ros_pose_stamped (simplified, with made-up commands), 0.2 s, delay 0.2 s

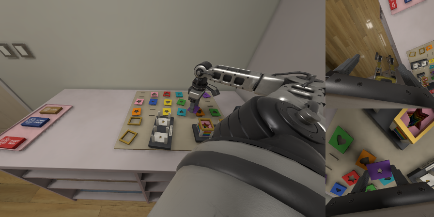R 261 -533 934, 0 -1 -100, -8 100 -1, 61. L 481 206 1340, 0 0 -100, 0 -100 0, 110. Base. Head -50 40. Camera 95 -65 1317, 49 -59 -64, -77 -64 0
right_pose: {position: {x: 0.2610, y: -0.5332, z: 0.9340}, orientation: {x: -0.042, y: 0.999, z: -0.003, w: 0.002}}
right_gripper: {position: 0.0609}
left_pose: {position: {x: 0.4807, y: 0.2062, z: 1.3399}, orientation: {x: -1.000, y: 0.000, z: 0.000, w: 0.000}}
left_gripper: {position: 0.1100}
base: {forward: 0.0000, left: 0.0000, turn_left: 0.000}
head: {pan: -0.872, tilt: 0.700}

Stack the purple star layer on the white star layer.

right_pose: {position: {x: 0.2738, y: -0.4404, z: 0.9703}, orientation: {x: 0.173, y: 0.985, z: -0.002, w: -0.001}}
right_gripper: {position: 0.0580}
left_pose: {position: {x: 0.4809, y: 0.2064, z: 1.3398}, orientation: {x: -1.000, y: -0.001, z: 0.000, w: 0.000}}
